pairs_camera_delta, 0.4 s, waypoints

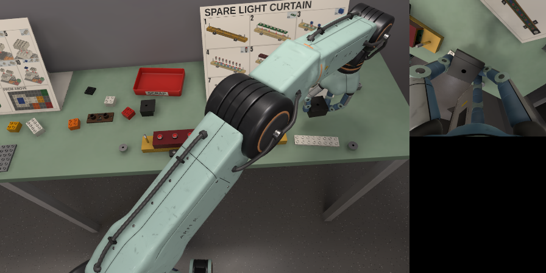R 342 -88 755, 7 52 85, 99 -15 1, 29, tips 0 -56 147, 5 3 147, -6 3 147. Base. Camera 722, -7 -52 -85

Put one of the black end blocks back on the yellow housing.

position x=-43 y=+1 z=-8 rotation rx=-2.5 ry=-14.9 rz=-24.5 grip=+1 thumb thumb_x=+0 thumb_y=+18 thumb_z=-1 index index_x=-19 index_y=-11 index_z=-14 middle middle_x=+19 middle_y=-11 middle_z=-14 | base forward=+0 left=+0 turn_left=+0.0
